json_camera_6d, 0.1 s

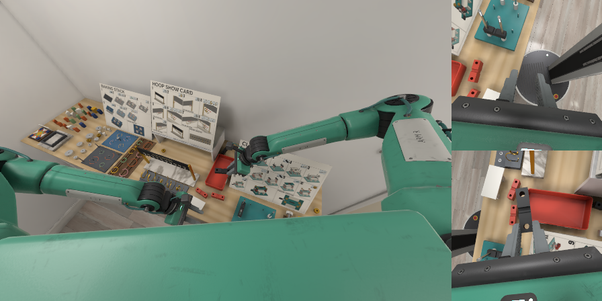R 19 92 693, -50 48 72, 4 -82 57, 19. L -108 263 594, 61 57 55, -24 80 -56, 30. Base. Camera 839, 0 -58 -82
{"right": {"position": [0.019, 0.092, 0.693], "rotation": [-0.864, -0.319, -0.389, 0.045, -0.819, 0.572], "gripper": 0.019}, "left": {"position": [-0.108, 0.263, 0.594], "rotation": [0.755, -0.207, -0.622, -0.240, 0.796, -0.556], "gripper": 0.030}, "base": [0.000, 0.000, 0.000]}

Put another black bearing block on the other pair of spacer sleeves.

{"right": {"position": [0.071, 0.120, 0.669], "rotation": [-0.841, -0.128, -0.525, -0.232, -0.792, 0.564], "gripper": 0.000}, "left": {"position": [-0.108, 0.263, 0.594], "rotation": [0.755, -0.207, -0.622, -0.240, 0.796, -0.556], "gripper": 0.030}, "base": [0.000, 0.000, 0.000]}
